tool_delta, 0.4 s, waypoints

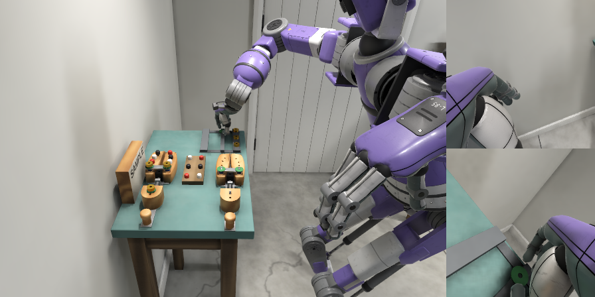R -2 564 1045, 0 100 0, -37 0 93, 20, tips 17 23 106, 17 71 107, 6 44 74, -10 40 66. L 172 241 266, 0 100 0, 99 0 17, 96, tips 15 12 123, 21 -106 124, 4 -106 125, -13 -107 122. Base. Camera 573, 0 52 85, 100 0 0

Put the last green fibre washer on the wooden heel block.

R500500502500500500493t501505500i501495500m500500499r500499500 L500500500 B500500500
